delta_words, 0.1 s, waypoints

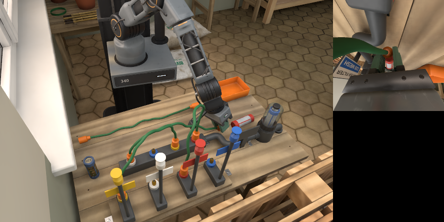R 217 708 589, 38 92 -5, -56 28 78, 22. Base. Camera 752, 1 73 68, 100 -1 0

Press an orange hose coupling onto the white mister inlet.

R left 40 up 27 tipnear 6 ccw 6 tipleft 1 close 22 B500500500
